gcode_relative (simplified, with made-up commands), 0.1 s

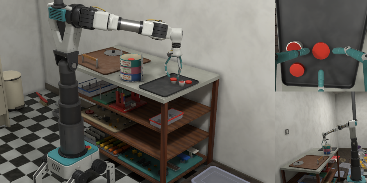R 612 -380 51, 0 1 -100, 50 87 1, 64, tips 0 -39 200, 33 19 200, -33 19 200. Base. Camera -1442 -1841 995, 69 61 -39, 66 -75 0

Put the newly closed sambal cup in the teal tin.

G91 G1 X0.1 Y0.1 Z-5.0 A0.0 B0.0 C0.0 S61.8
M100 (thumb) 0.0 1.6 0.1
M100 (index) -2.5 -1.3 0.0
M100 (middle) 3.2 -1.8 0.0
